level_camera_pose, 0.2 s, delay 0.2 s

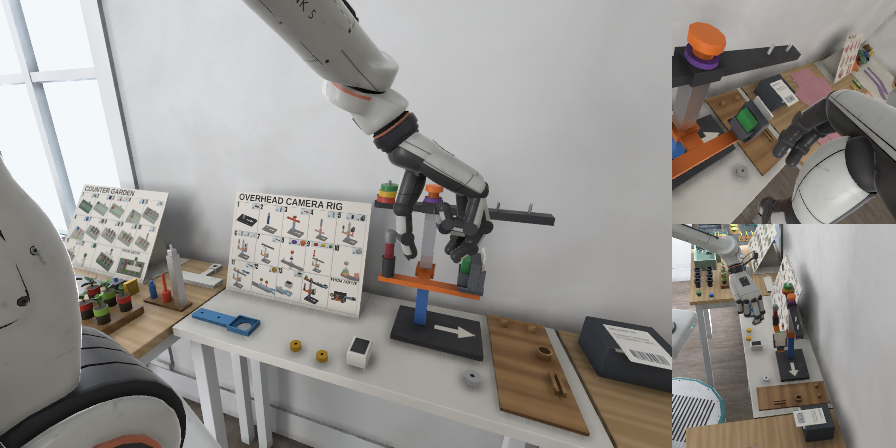R 166 194 466, 1 100 1, 100 -1 3, 51, tips 22 28 177, 34 101 178, 9 101 178, -14 58 94, -30 55 84. Camera 481, 0 31 95, 100 -1 0
R542549366501600501600499503051t500500500i500500500m500500500r500500500l500500500

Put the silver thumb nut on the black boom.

R553569358501600501600499496046t500505500i500499500m500498500r500499500l501500500
